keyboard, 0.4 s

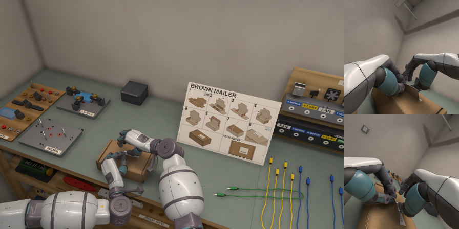R -169 913 775, -45 83 33, -67 -56 49, 27, tips 21 36 152, 30 83 154, 6 83 155. L -182 919 732, 20 38 90, 73 55 -39, 0, tips 18 -52 152, 28 -62 154, 6 -60 153. Base. Camera 1009, 2 68 74, 100 -3 0

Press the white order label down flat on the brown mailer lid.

R> f5 z6 thumb 0 -3 1 L> thumb 3 -10 -5 index 0 6 -3 middle 0 3 -1
